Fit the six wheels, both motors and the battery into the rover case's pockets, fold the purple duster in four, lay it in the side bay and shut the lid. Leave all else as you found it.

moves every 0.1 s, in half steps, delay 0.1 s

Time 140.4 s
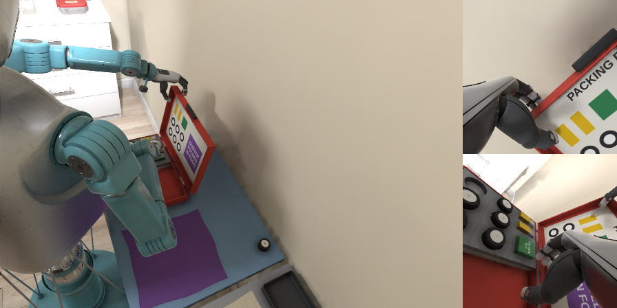C546 R463721442521598508505491599054t515512624i521582625m504581625e477683348 L473679496527595514415531456050t515486625i521421625m504420625e368634462

R528486430506540499500
R530488431506540499500
R533490433506538499500
R535490434503538499500
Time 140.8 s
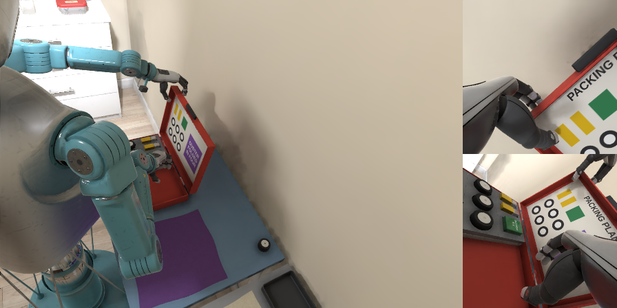C546 R469718426523597506534487593054t515512624i521582625m504581625e471682332 L473679496527595514415531456050t515486625i521421625m504420625e368634462

R537492434502538501500
R541494436503538502500
R545496436503540502500
R550498440503540502500
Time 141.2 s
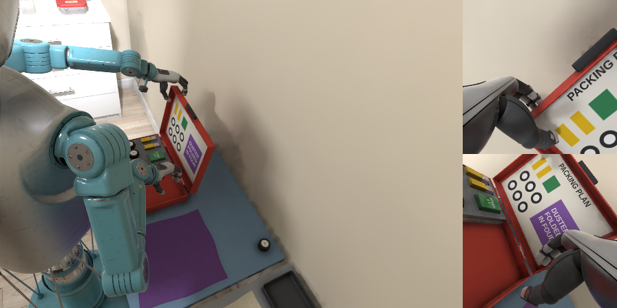C546 R478716412522598502559485580054t515512624i521582625m504581625e465678320 L473679496527595514415531456050t515486625i521421625m504420625e368634462

R554500445502538504500
R560504446504538505500e493484474
R563506449503538507500e497486479
R568506452503538507500e497490486
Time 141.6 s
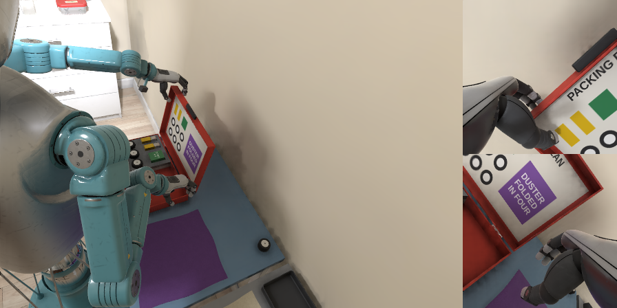C546 R490717400518598499580486559054t515512624i521582625m504581625e461675313 L473679496527595514415531456050t515486625i521421625m504420625e368634462

R572508457504538508500e500496493
R576512459504538508500e503500499
R581512463504538505500e507504507
R586512466504538505500
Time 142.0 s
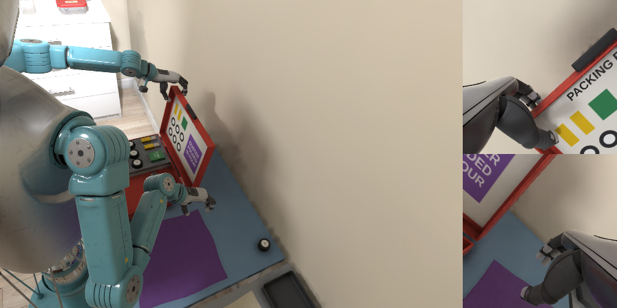C546 R506719391512599497594490534054t515512624i521582625m504581625e462673311 L473679496527595514415531456050t515486625i521421625m504420625e368634462

R588512470504538505500
R588512473504538505500
R590514474504538505500e528514533
R592514475504538505500e536512539
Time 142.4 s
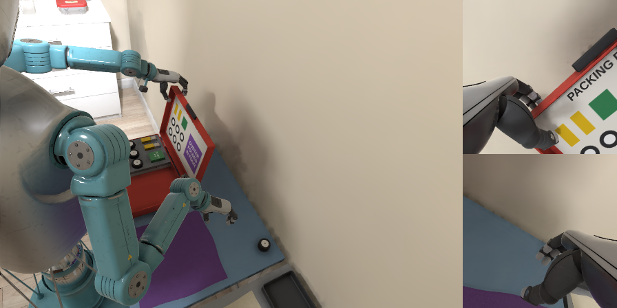C546 R524722384506600498600494506054t515512624i521582625m504581625e465676316 L473679496527595514415531456050t515486625i521421625m504420625e368634462

R595514477502538504500e539512546
R597514478502538504500e542510552
R595514480502538501500e547508556
R595514480502538501500e550502558
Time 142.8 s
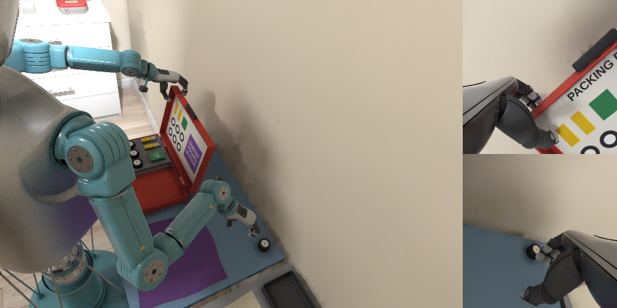C546 R545725380502600499597498477054t515512624i521582625m504581625e473678326 L473679496527595514415531456050t515486625i521421625m504420625e368634462

R592516482502536501500e552498559
R584516486502532501500e551492556
R563516489500524500500
R543512493500516500500
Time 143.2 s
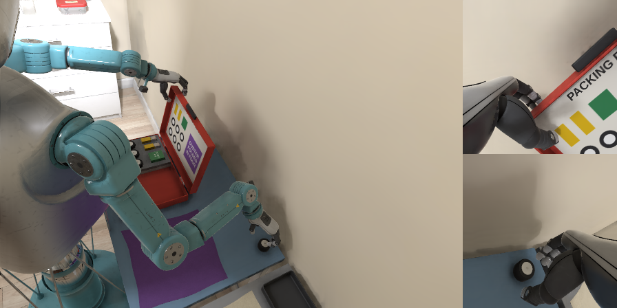C546 R563729376500600500588500453054t515512624i521582625m504581625e484678338 L473679496527595514415531456050t515486625i521421625m504420625e368634462

R521508497
R506502499498502499500
hold
R500500500
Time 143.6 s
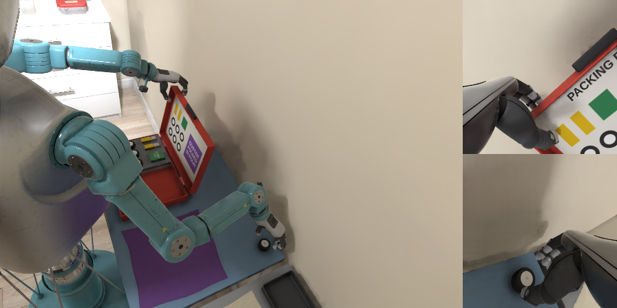C546 R567730376500600500586500449054t515512624i521582625m504581625e488677343 L473679496527595514415531456050t515486625i521421625m504420625e368634462

R500504500
R500514500
R497526501
R497532501
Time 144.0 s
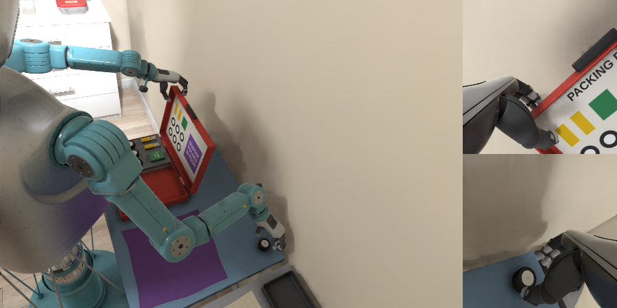C546 R567732375500600499586500449054t515512624i521582625m504581625e488677343 L473679496527595514415531456050t515486625i521421625m504420625e368634462

R500532500t500503500i500497500m500497500
R500524500t500505500i500495500m500495500
R500516500i500495500m500495500
Rt500504500i500495500m500495500
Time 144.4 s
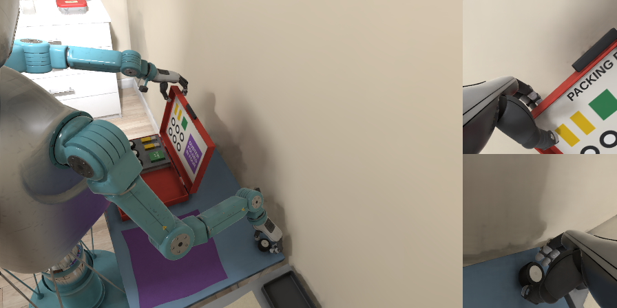C546 R567738376500600499586500449047t515516624i521578625m504578625e487677345 L473679496527595514415531456050t515486625i521421625m504420625e368634462

Rt500504500i500495500m500495500
R500500500t500504500
Rt500504500i500496500m500497500
Rt500502500i500498500
Rt501510498i500493499m501497499
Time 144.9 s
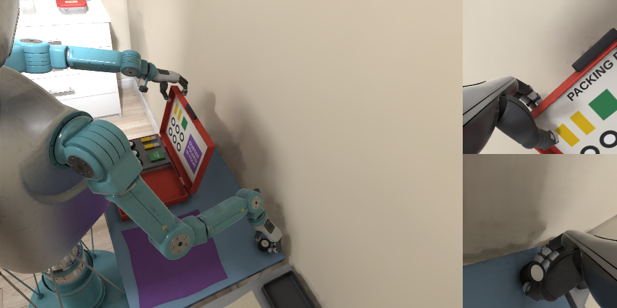C546 R567738376500600500586500449037t515520625i521572625m504572625e487678345 L473679496527595514415531456050t515486625i521421625m504420625e368634462

Rt501517496i500489497m501494498
R497494501
R494482501502498501500m500494499
R479474505502494501500t501513498i499491499
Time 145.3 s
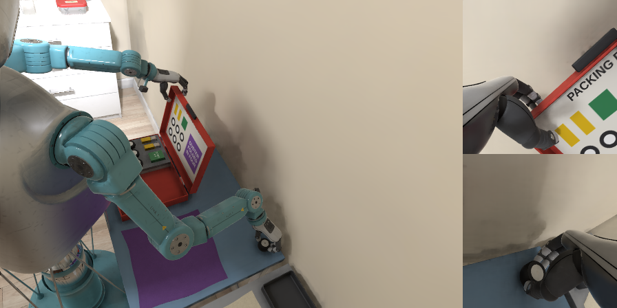C546 R567737376500600500586500449034t515522624i521571625m504571625e487678345 L473679496527595514415531456050t515486625i521421625m504420625e368634462

R456472511502486504500t501512498i499492499
R431472516504480508500t501511498m500495499
R413472521504474508500t501509499i500494499m500496499e457506449
R404472525503470509500t501506499i500496499m500497499
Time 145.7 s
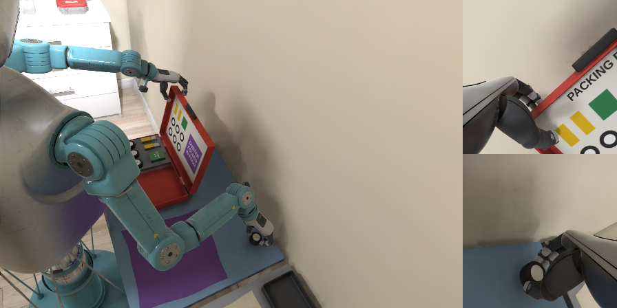C546 R556731378497600502591504459034t515522624i521571625m504571626e482679339 L473679496527595514415531456050t515486625i521421625m504420625e368634462

R400474527504470512500t501505499i500497499m500498499
R401474530504470512500t501504499i500498499
R399476531502468511500t500503500i500498500m500499500
R399478531501468510500t500506499i500497500m500498500e472498469
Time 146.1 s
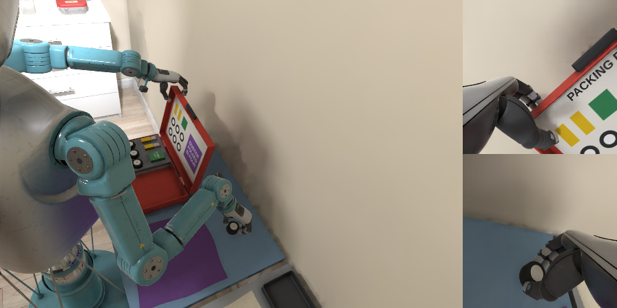C546 R534725384489599503597511481035t516520624i521571625m504571625e472680329 L473679496527595514415531456050t515486625i521421625m504420625e368634462

R400478534501468510500t500509498i500495499m500497499e478496476
R402476535499468509500e481498485
R401478537497466508500t500507499e484502494
R401478540497466508500e489504502
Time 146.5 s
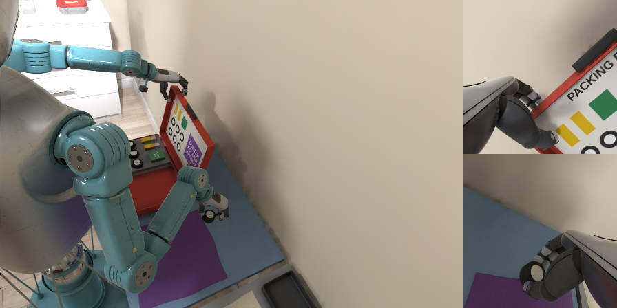C546 R512720391483599499599517504035t515521624i521571625m504571625e467679324 L473679496527595514415531456050t515486625i521421625m504420625e368634462

R402478545496466507500t501509499i499494499m500496499e495506511
R404480549495466504500e499510523
R407482553496464502500
R407484556496464499500
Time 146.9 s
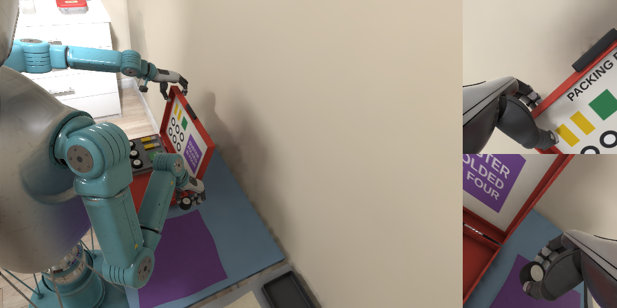C546 R491716400482598491594520528034t515521624i521571625m504570625e465681326 L473679496527595514415531456050t515486625i521421625m504420625e368634462

R408486558496464499500t500508499i500495500m501497500
R410490562497464498500t500507499
R413494565498462496500i500496499
R417498567501462496500t500505499i500497499m500498499
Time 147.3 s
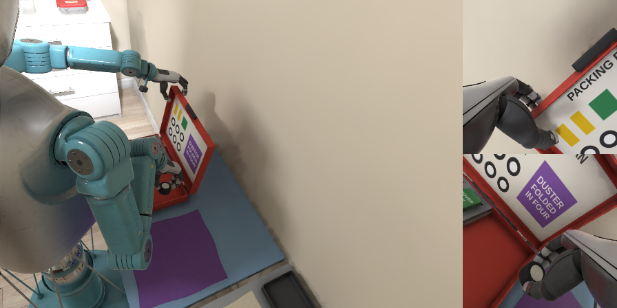C546 R472713413487598484583519552035t515521624i521571626m504571626e463685337 L473679496527595514415531456050t515486625i521421625m504420625e368634462

R418502568503464495500t500504499i500498499e490510558
R417504570505464496500t500503499e488508557
R416506571505464496500e482504555
R419510571507464497500t500507499i500496499e480502554
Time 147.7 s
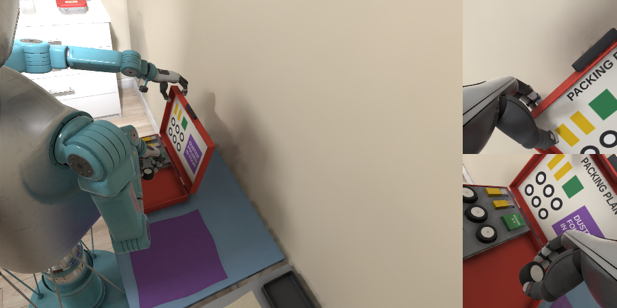C546 R454713427496599484566515573036t515520624i521571625m504571625e461687350 L473679496527595514415531456050t515486625i521421625m504420625e368634462

R419512571508464498500t500511499i500495499m500497499
R420514572509464501500t501512498i500494499m500496499
R420516572511464502500
R422518570511464502500t501509498e498492554
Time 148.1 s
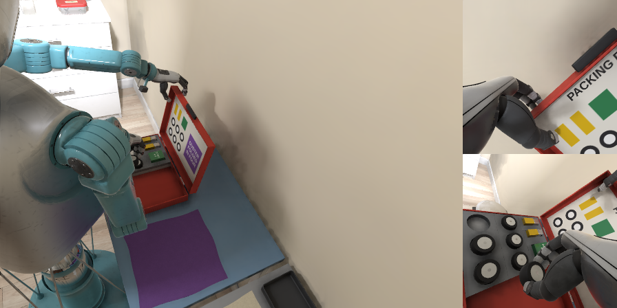C546 R437716443502599489544510589034t515521624i522571625m504571625e456687362 L473679496527595514415531456050t515486625i521421625m504420625e368634462

R422520570511464502500t500508499i499495499m500497499e509488562
R425522568509466504500t500507499e499486559
R427524566508468506500t500506499i499496499e487486552
R437522559508472506500
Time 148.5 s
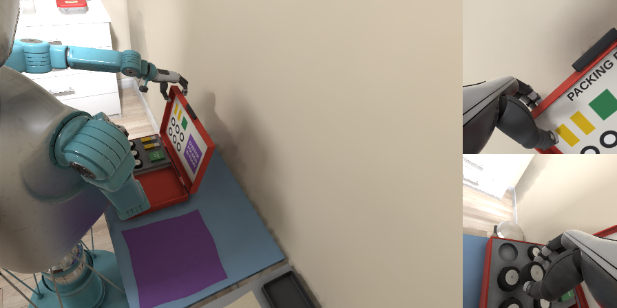C546 R420721458503600496520504598035t515521624i521571625m504571625e455685374 L473679496527595514415531456050t515486625i521421625m504420625e368634462

R453522545506476506500
R468524529504484505500e507488529
R486530514e515492517
R498526503t500508499e509498504
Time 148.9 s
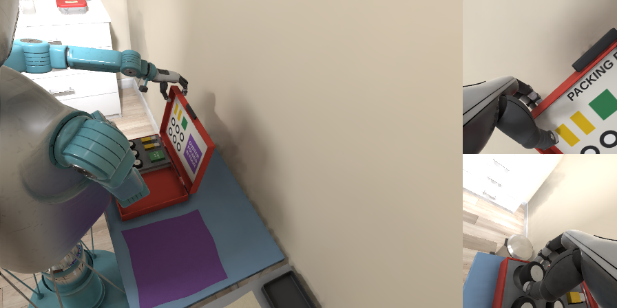C546 R411726467501600499505501600035t515521624i521571625m504570625e453682383 L473679496527595514415531456050t515486625i521421625m504420625e368634462

R500512500501500503500
hold
hold
R502502501
R502506501
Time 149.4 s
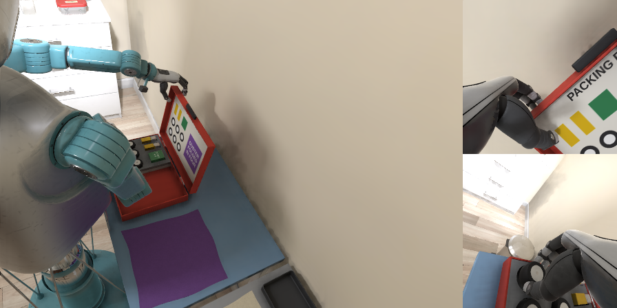C546 R410728467500600500505500600035t515521624i521571625m504570625e454682384 L473679496527595514415531456050t515486625i521421625m504420625e368634462

R502510501
R500514500t500506499
R500516500
R500516500
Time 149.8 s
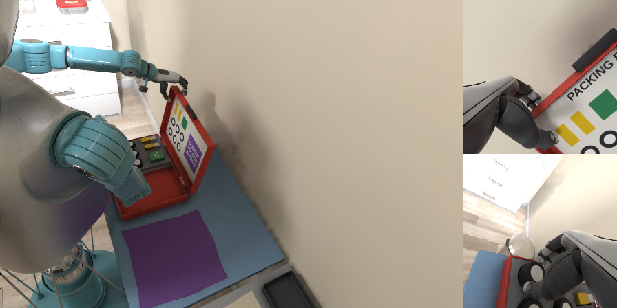C546 R411730467500600500505500600035t515521624i521571625m504570625e454682384 L473679496527595514415531456050t515486625i521421625m504420625e368634462

R500514500
R500510500t500505500i500497500m500498500
R500506500t500502500i500499500m500499500
Rt500499500i500501500m500501500
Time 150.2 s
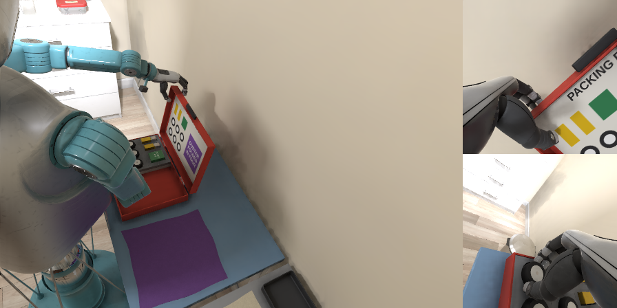C546 R411733467500600500505500600035t515520624i521571625m504571625e453682383 L473679496527595514415531456050t515486625i521421625m504420625e368634462

Ri500501500m500501500
Rt500498500i500502500m500502500
Rt500497500i500503500m500503500
Rt501494500i500507500m500508500
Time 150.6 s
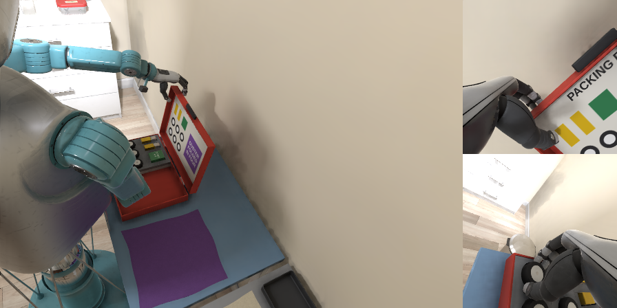C546 R410733467500600500505500600037t515519624i521571625m503572625e453682384 L473679496527595514415531456050t515486625i521421625m504420625e368634462

Rt501493500i500509500m500508500
Rt501493500i500510500m501507500
Ri501510501m501505500
R502500501t500496500i501512501m501505500 L502496501
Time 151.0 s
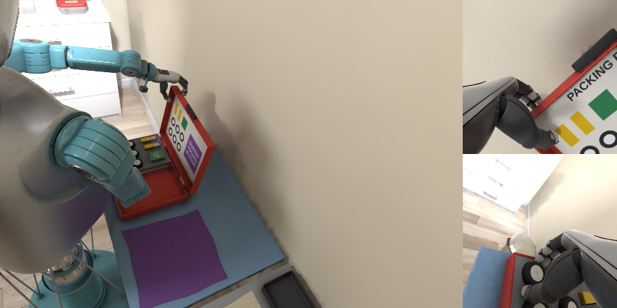C546 R410733467500600500505500600047t515514624i521574625m504579625e453682383 L473679495527595514415531457050t515486625i521421625m504420625e368634462

R501484503i501513501 L502476501
R503466502t500501500i501514500m500501500 L499454502t500501499i500499500m500499500
R514460493500502500500t500503500i500504500m500498500 L497452501
R532466481500504500500i500496500 L489462498498500499500
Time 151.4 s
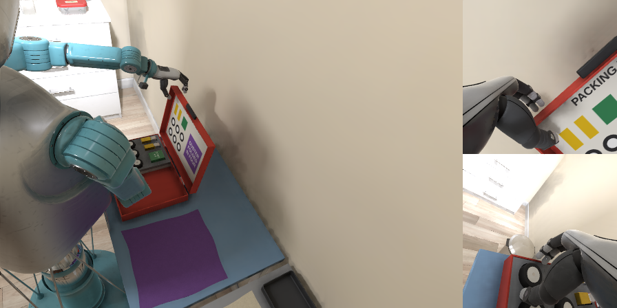C546 R411729467500600500505500600059t515510624i521586625m505583625e454682383 L473674496527595514415531456050t515486625i521421625m504420625e368632463

R556466467503508499500i500494500m500498500 L471474490496498499500e463486519
R574464458503510499500i500495500 L445484485493494500500
R584462453503512499500e563504449 L421496478490490501500
R586464451503516499500e561498449 L408508472489488502500
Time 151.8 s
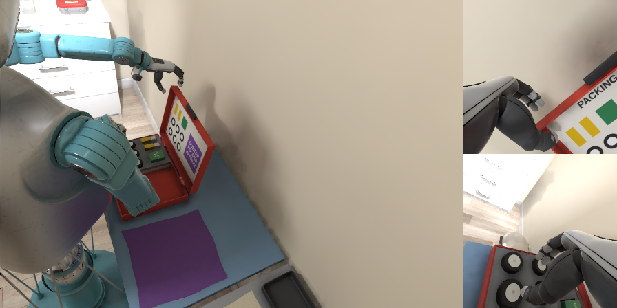C546 R422722461500600502510498600053t515513624i521581625m505581625e462684376 L467667494528595512417530454052t515487624i521420625m504420625e360629467

R587472453499520497500 L405522470489486505500
R587484457496524495500 L409534470491482506500
R582500461497524498500 L414550471492478509500
R576512466496522502500 L420560473492478512500
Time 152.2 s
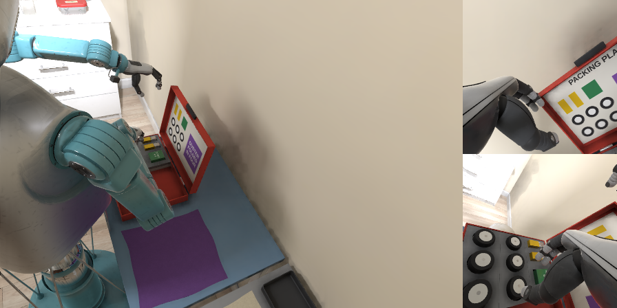C546 R441715451502600502524498597052t515513624i521580625m505581625e473683366 L447671487525597509422525443052t515487624i521420625m504420625e342633469

R558520474496516502500 L424568473493476514500
R537520484499510502500 L427572473493476514500e465530488
R517514492 L430574472493476514500e468530486
L431574473494474513500e471532483
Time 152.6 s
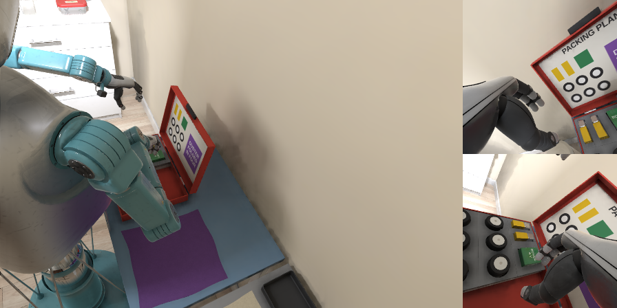C546 R453719445500600500535500594052t515513624i521580625m505581625e478682358 L430685481515599507431516429052t515487624i521420625m504420625e332641467

L431572473495474511500
L430572472493476510500
L428570471493476510500
R500500500 L428568471494476508500
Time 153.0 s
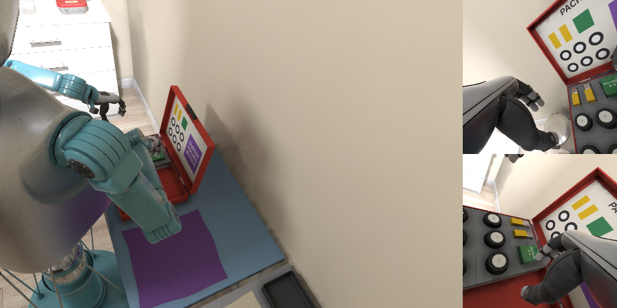C546 R454719445500600500536500593052t515513624i521580625m505581625e479682357 L414701475506600505445507417052t515487624i521420625m504420625e325648462

L431564473494476506500
L439558476495478504500e468520476
L455548482498484503500
L470538487498490503500
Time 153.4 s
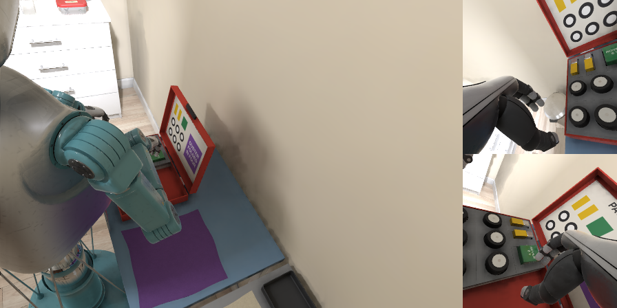C546 R454719445500600500536500593052t515513624i521580625m505581625e479682357 L400714469501600501460501408052t515487624i521420625m504420625e317654456

L484522492
hold
hold
hold
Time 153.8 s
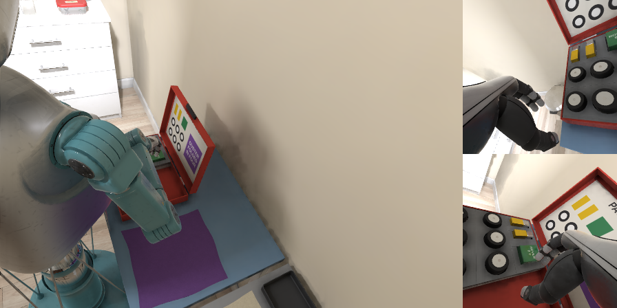C546 R454719445500600500536500593052t515513624i521580625m505581625e479682357 L395719467500600500464500407052t515487624i521420625m504420625e315656454

B499499497
B496496488
B491492476
B486487464
B481483453
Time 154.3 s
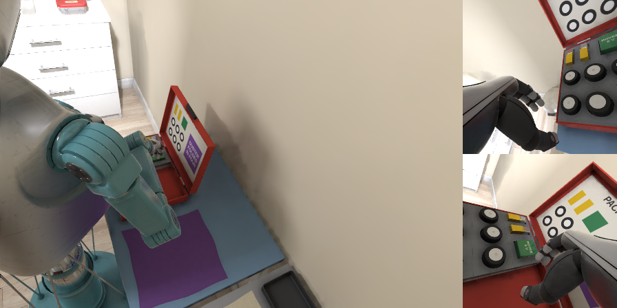C546 R458720441500600500539500592052t515513624i521580625m505581625e479682352 L400720465500600500461500408052t515487624i521420625m504420625e319656454

B478479444
B475477437
B473476431
B471475427
